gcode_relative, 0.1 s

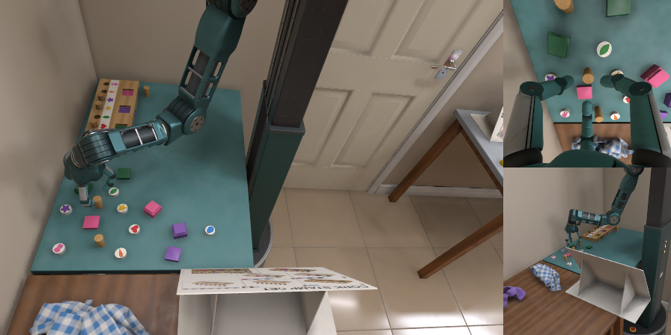R 422 235 85, 1 0 -100, -87 49 -1, 49, tips 0 -33 152, 28 16 152, -28 16 152. Base. Camera 129 788 919, -16 -62 -77, -99 5 16

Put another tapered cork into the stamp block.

G91 G1 X0.0 Y-0.1 Z-7.1 A0.0 B0.0 C0.0 S49.1
